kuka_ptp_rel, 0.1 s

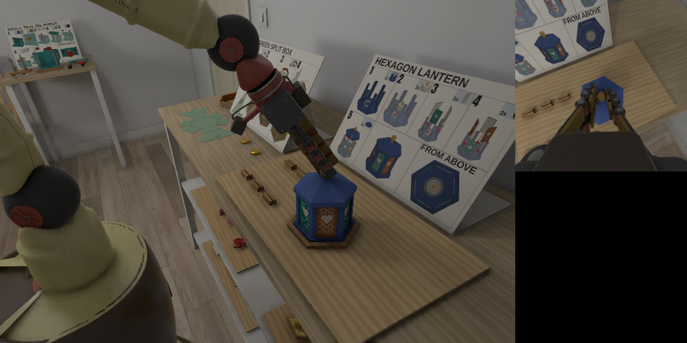R joints 30 -16 26 110 2 27 -4, 511 -272 165, 48 -26 -84, -47 -88 0, 18. Torso joints 33. Camera 131 -685 496, 42 75 -52, 85 -53 -8

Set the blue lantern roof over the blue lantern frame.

GRIP(35.7)
